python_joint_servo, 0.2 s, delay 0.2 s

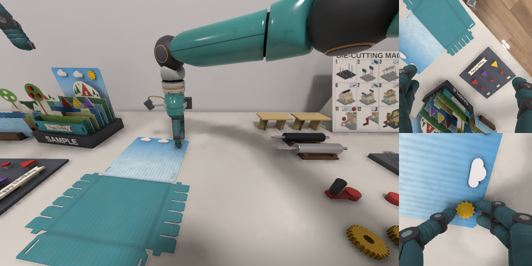R joints 83 24 -69 58 77 -83 58, 559 -51 19, -1 0 -100, 99 -15 -1, 29, tips 0 -23 146, 12 23 147, -12 23 145. L joints 98 71 -65 107 105 -98 -6, 437 221 272, 0 0 -100, -42 91 0, 126, tips 0 75 145, 12 -74 147, -12 -74 147. Torso joints 472. Base. Head -15 30. Camera 195 -23 249, 84 -22 -50, -26 -97 0
right.servo_j([1.452, 0.420, -1.212, 1.014, 1.341, -1.455, 1.018])
right.gripper.move(0.029)
right.move_thumb(0.000, -0.023, 0.146)
right.move_index(0.012, 0.023, 0.147)
right.move_middle(-0.012, 0.023, 0.145)
left.servo_j([1.704, 1.247, -1.128, 1.871, 1.830, -1.713, -0.099])
left.gripper.move(0.126)
left.move_thumb(0.000, 0.075, 0.145)
left.move_index(0.012, -0.074, 0.147)
left.move_middle(-0.012, -0.074, 0.147)
torso.move(0.472)
base.move(0.000, 0.000, 0.000)
head.move(-0.258, 0.522)

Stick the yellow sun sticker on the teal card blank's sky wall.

right.servo_j([1.479, 0.438, -1.234, 1.036, 1.375, -1.458, 1.032])
right.gripper.move(0.031)
right.move_thumb(0.000, -0.025, 0.146)
right.move_middle(-0.012, 0.023, 0.146)
